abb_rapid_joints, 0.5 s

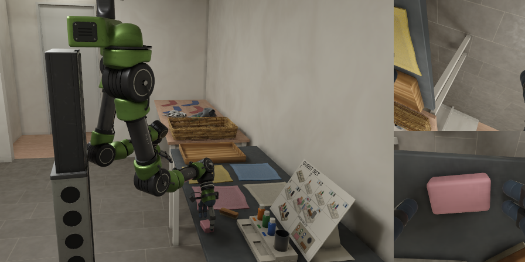R joints -40 10 76 -33 -109 -58, 424 -10 842, 0 0 -100, -5 100 0, 89, tips 0 -54 145, 12 52 147, -12 53 147. L joints 33 -23 126 -28 -108 -33, 281 428 948, 33 35 -88, -94 6 -33, 126, tips 0 75 145, 12 -74 147, -12 -74 147. Torso joints 748. Base. Camera -13 -1257 1632, 28 92 -28, 96 -28 3
T_ROB_R: MoveAbsJ [-39.6,10.2,75.6,-33.0,-109.3,-57.7], vmax, fine, tool0;
T_ROB_R: g_MoveTo 89.2;
T_ROB_R: Set_thumb [0.0,-53.8,145.4];
T_ROB_R: Set_index [11.5,52.3,146.7];
T_ROB_R: Set_middle [-11.5,52.6,146.8];
T_ROB_L: MoveAbsJ [33.0,-23.2,125.8,-28.0,-108.4,-33.5], vmax, fine, tool0;
T_ROB_L: g_MoveTo 126.1;
T_ROB_L: Set_thumb [0.0,75.2,145.4];
T_ROB_L: Set_index [11.5,-74.1,146.5];
T_ROB_L: Set_middle [-11.5,-74.1,146.5];
Set_torso [748.4];
Set_base [0.0,0.0,0.0];

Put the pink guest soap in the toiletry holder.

T_ROB_R: MoveAbsJ [-39.7,10.6,72.8,-32.6,-107.2,-56.2], vmax, fine, tool0;
T_ROB_R: g_MoveTo 87.1;
T_ROB_R: Set_thumb [0.0,-51.5,145.4];
T_ROB_R: Set_index [11.5,50.1,146.7];
T_ROB_R: Set_middle [-11.5,50.2,146.8];
